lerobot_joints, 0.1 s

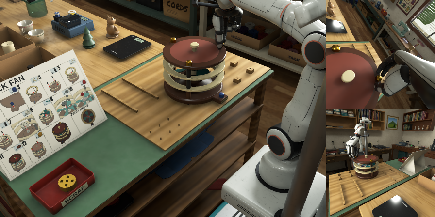R joints 15 -12 104 -48 74 28, 507 -197 215, -2 0 -100, 55 -84 -1, 33, tips 20 39 177, 33 93 178, 9 93 178, -14 58 90, -30 56 82. Torso joints 305. Base. Camera -240 860 883, 56 -54 -62, -71 -70 -3
{"j1.pos": 15.0, "j2.pos": -12.4, "j3.pos": 103.8, "j4.pos": -47.9, "j5.pos": 74.2, "j6.pos": 27.8, "grip.pos": 24, "thumb_x.pos": 20.5, "thumb_y.pos": 38.9, "thumb_z.pos": 176.6, "index_x.pos": 33.3, "index_y.pos": 93.2, "index_z.pos": 178.1, "middle_x.pos": 8.6, "middle_y.pos": 93.4, "middle_z.pos": 177.9, "ring_x.pos": -13.8, "ring_y.pos": 57.6, "ring_z.pos": 90.1, "little_x.pos": -30.5, "little_y.pos": 55.9, "little_z.pos": 81.8, "t1.pos": 304.8, "forward.pos": 0.0, "left.pos": 0.0, "turn_left.pos": 0.0}

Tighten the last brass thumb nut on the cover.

{"j1.pos": 17.4, "j2.pos": -14.5, "j3.pos": 105.7, "j4.pos": -41.7, "j5.pos": 68.7, "j6.pos": 20.9, "grip.pos": 24, "thumb_x.pos": 21.0, "thumb_y.pos": 38.4, "thumb_z.pos": 176.6, "index_x.pos": 33.3, "index_y.pos": 93.0, "index_z.pos": 178.1, "middle_x.pos": 8.6, "middle_y.pos": 93.4, "middle_z.pos": 177.9, "ring_x.pos": -13.9, "ring_y.pos": 56.8, "ring_z.pos": 92.7, "little_x.pos": -30.1, "little_y.pos": 56.0, "little_z.pos": 82.8, "t1.pos": 304.8, "forward.pos": 0.0, "left.pos": 0.1, "turn_left.pos": 0.0}
